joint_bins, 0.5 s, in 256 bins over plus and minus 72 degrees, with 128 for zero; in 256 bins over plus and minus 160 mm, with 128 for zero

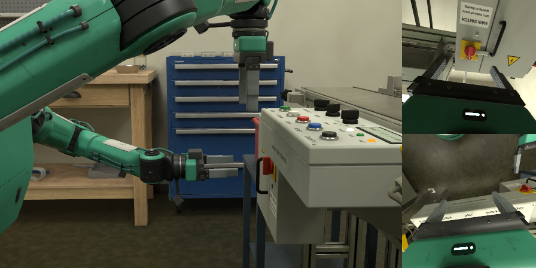R joints 119 0 -95 65 119 -98 66, 587 100 909, 0 0 -100, 0 100 0, 110. L joints 4 71 -24 129 -31 -45 94, 582 381 704, 100 0 1, 0 100 3, 110. Torso joints 306. Camera 476 -738 1005, 2 98 -19, 100 -2 0

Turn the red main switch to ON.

128 128 128 128 128 128 128 255 123 131 130 131 126 126 131 255 128
